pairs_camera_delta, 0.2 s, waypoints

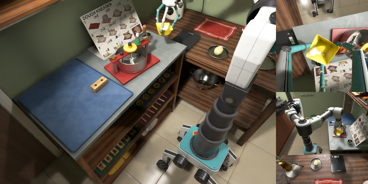R 164 -404 1167, -10 67 74, -98 5 -18, 88, tips 0 -46 199, 45 28 199, -44 27 199. Base. Camera 1677, -5 -63 -78

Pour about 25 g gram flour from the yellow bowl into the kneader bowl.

position x=+3 y=+22 z=+111 rotation rx=+1.9 ry=-1.1 rz=-7.9 grip=-15 thumb thumb_x=+0 thumb_y=+4 thumb_z=-1 index index_x=-17 index_y=-6 index_z=-1 middle middle_x=+18 middle_y=-5 middle_z=-2 | base forward=-1 left=+0 turn_left=+0.0
